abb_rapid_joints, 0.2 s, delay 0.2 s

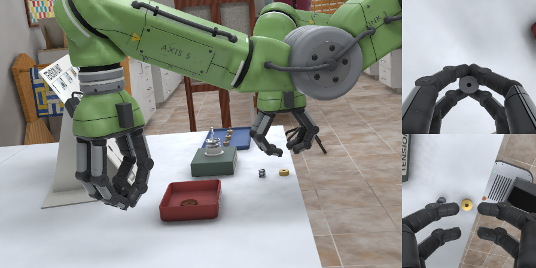R joints -29 -48 82 69 134 128 -36, 349 -51 955, 0 0 -100, -95 -33 0, 21, tips 19 -19 131, 18 18 131, -18 18 130, -18 -19 131. L joints 13 25 24 66 115 154 154, 583 318 1017, 0 0 -100, -61 -79 0, 0, tips 19 6 146, 18 -7 146, -18 -6 146, -18 6 146. Torso joints 821. Base. Camera 356 984 1262, 15 -96 -24, -99 -13 -10
T_ROB_R: MoveAbsJ [-28.6,-48.4,82.1,68.8,134.1,128.3,-36.2], vmax, fine, tool0;
T_ROB_R: g_MoveTo 21.4;
T_ROB_R: Set_thumb [18.9,-18.9,130.9];
T_ROB_R: Set_index [18.4,18.5,130.8];
T_ROB_R: Set_middle [-18.4,18.3,130.5];
T_ROB_R: Set_ring [-18.4,-18.7,130.7];
T_ROB_L: MoveAbsJ [13.4,25.4,23.9,65.7,115.0,153.7,154.0], vmax, fine, tool0;
T_ROB_L: g_MoveTo 0.0;
T_ROB_L: Set_thumb [19.2,5.5,146.0];
T_ROB_L: Set_index [18.4,-6.6,146.0];
T_ROB_L: Set_middle [-18.4,-6.5,145.8];
T_ROB_L: Set_ring [-18.4,6.2,145.7];
Set_torso [821.5];
Set_base [0.0,0.0,0.0];

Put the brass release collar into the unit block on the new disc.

T_ROB_R: MoveAbsJ [-30.2,-49.2,83.1,68.8,133.7,128.7,-52.4], vmax, fine, tool0;
T_ROB_R: g_MoveTo 21.2;
T_ROB_R: Set_thumb [18.9,-18.3,130.9];
T_ROB_R: Set_index [18.4,18.2,130.8];
T_ROB_R: Set_ring [-18.4,-18.7,131.0];
T_ROB_L: MoveAbsJ [13.4,25.2,24.7,65.4,114.4,154.5,153.3], vmax, fine, tool0;
T_ROB_L: g_MoveTo 0.3;
T_ROB_L: Set_thumb [18.9,-2.2,142.2];
T_ROB_L: Set_index [18.4,5.5,140.7];
T_ROB_L: Set_middle [-18.4,5.5,140.8];
T_ROB_L: Set_ring [-18.4,-5.6,139.9];
Set_torso [818.6];
Set_base [-0.2,-0.2,0.0];
